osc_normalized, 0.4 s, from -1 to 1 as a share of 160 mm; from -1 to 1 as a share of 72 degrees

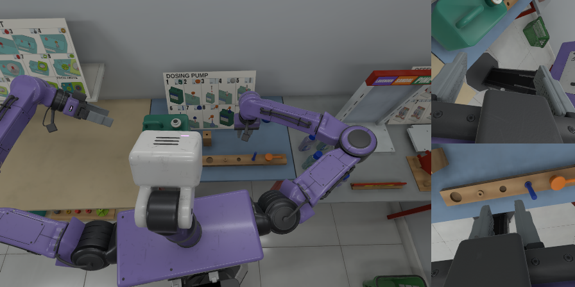R 428 -255 212, 0 1 -100, -15 -99 -1, 32. L 469 230 410, -14 -73 -67, -75 -36 55, 94. Base. Camera -22 -57 1096, 43 -8 -90, -18 -98 0

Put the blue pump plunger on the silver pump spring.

[-0.201, -0.225, -0.321, 0.000, 0.000, 0.000, 0.33, 0.000, 0.000, 0.000, 0.000, 0.000, 0.000, -1.00, 0.000, 0.000, 0.000]
